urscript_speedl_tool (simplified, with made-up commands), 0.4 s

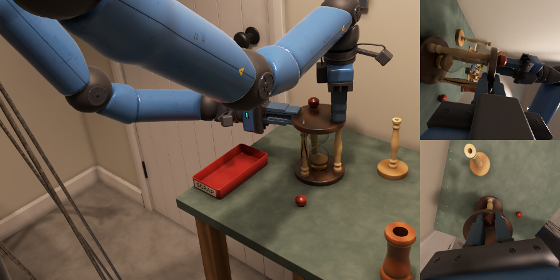R 215 550 957, 0 100 0, -15 0 -99, 24. L 126 572 1001, 90 0 -44, 0 -100 0, 13. Base. Camera 718, -6 52 85, 99 12 0

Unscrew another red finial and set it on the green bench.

right: speedl(in_tool([0.000, 0.002, -0.001, -0.01, -0.01, -1.80]), a=5)
right: rq_move(255)
left: speedl(in_tool([0.000, 0.000, 0.000, 0.00, 0.00, 0.00]), a=5)
left: rq_move(254)
set_base([0.000, 0.000, 0.000])
